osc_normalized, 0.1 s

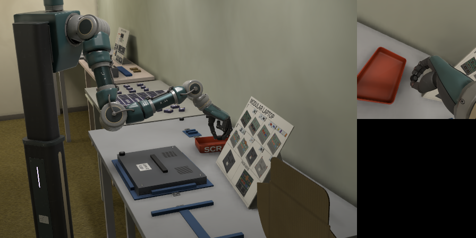R 238 -599 80, -1 1 -100, 41 -91 -1, 16, tips 15 30 125, 24 62 125, 6 61 126, -10 42 56, -22 42 51. Base. Camera -1531 -1275 704, 86 42 -28, 42 -91 -4

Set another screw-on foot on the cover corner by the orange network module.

[-0.127, 0.026, 0.002, -0.002, -0.002, 0.162, 0.97, 0.000, 0.000, 0.000, 0.000, 0.000, 0.000, 0.000, 0.000, 0.000, 0.000, 0.000, 0.000, 0.000, 0.000, 0.000, 0.000, 0.000, 0.000]
